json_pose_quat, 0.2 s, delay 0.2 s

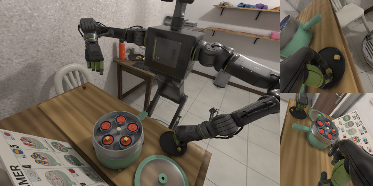R 414 -190 1067, 0 0 -100, 50 87 0, 27, tips 16 18 107, 16 76 108, 6 43 74, -10 40 66, -21 39 59. L 356 278 851, 1 0 -100, -26 97 0, 2, tips 15 -35 124, 16 -60 125, 6 -44 71, -10 -40 63, -21 -39 57. Base. Camera 772 302 1378, -67 -45 -59, -60 80 8
{"right": {"position": [0.414, -0.190, 1.067], "rotation": [0.001, -0.257, -0.967, -0.001], "gripper": 0.027, "thumb": [0.016, 0.018, 0.107], "index": [0.016, 0.076, 0.108], "middle": [0.006, 0.043, 0.074], "ring": [-0.010, 0.040, 0.066], "little": [-0.021, 0.039, 0.059]}, "left": {"position": [0.356, 0.278, 0.851], "rotation": [0.004, -0.131, 0.991, 0.000], "gripper": 0.002, "thumb": [0.015, -0.035, 0.124], "index": [0.016, -0.060, 0.125], "middle": [0.006, -0.044, 0.071], "ring": [-0.010, -0.040, 0.063], "little": [-0.021, -0.039, 0.057]}, "base": [0.000, 0.000, 0.000]}

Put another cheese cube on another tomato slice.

{"right": {"thumb": [0.017, 0.018, 0.107], "index": [0.016, 0.076, 0.107], "middle": [0.006, 0.043, 0.073], "ring": [-0.010, 0.040, 0.065], "little": [-0.021, 0.040, 0.060]}, "left": {"position": [0.356, 0.278, 0.864], "gripper": 0.000, "thumb": [0.015, -0.038, 0.123], "index": [0.016, -0.058, 0.124], "middle": [0.006, -0.044, 0.070], "ring": [-0.010, -0.040, 0.062]}}
